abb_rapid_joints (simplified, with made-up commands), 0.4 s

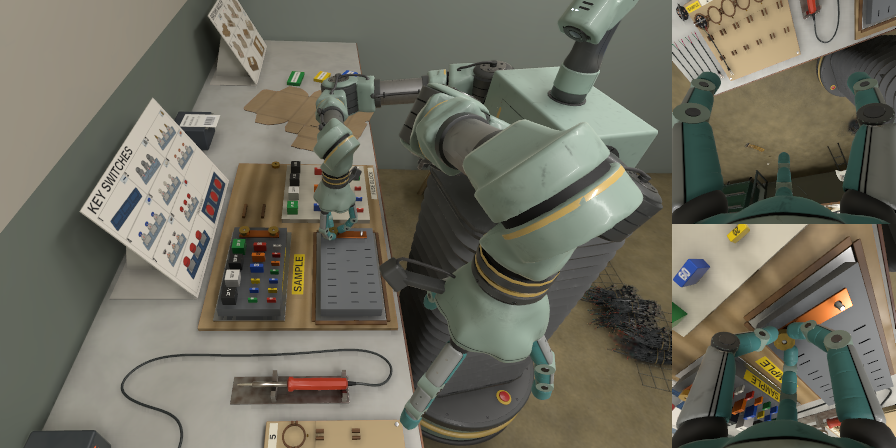R joints 80 24 -81 107 -139 119 117, 454 -66 63, 0 0 -100, -24 97 0, 18, tips 0 -16 145, 16 3 145, -10 16 145. L joints 114 -10 75 86 -59 -141 61, 430 439 353, 0 0 -100, 0 -100 0, 142, tips 0 82 147, 71 -41 147, -71 -41 147. Torso joints 306. Base. Camera 617 605 754, -17 -69 -70, -98 21 4
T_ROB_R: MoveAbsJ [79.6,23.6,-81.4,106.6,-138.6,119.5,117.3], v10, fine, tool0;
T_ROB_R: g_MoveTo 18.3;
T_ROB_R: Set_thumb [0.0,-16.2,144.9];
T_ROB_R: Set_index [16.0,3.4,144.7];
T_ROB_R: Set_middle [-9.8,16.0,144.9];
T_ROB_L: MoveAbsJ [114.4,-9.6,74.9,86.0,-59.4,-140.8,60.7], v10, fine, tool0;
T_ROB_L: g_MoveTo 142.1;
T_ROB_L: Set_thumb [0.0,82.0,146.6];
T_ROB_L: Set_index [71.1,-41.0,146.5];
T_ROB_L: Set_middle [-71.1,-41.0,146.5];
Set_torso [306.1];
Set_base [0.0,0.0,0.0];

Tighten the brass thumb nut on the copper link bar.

T_ROB_R: MoveAbsJ [78.8,23.5,-80.5,106.8,-139.9,120.7,123.4], v10, fine, tool0;
T_ROB_R: g_MoveTo 3.2;
T_ROB_R: Set_thumb [0.0,0.3,136.1];
T_ROB_R: Set_index [-13.1,4.9,129.6];
T_ROB_R: Set_middle [5.5,-11.6,128.8];
T_ROB_L: MoveAbsJ [114.4,-9.5,75.0,85.9,-59.4,-140.7,60.8], v10, fine, tool0;
Set_base [0.0,0.2,0.0];
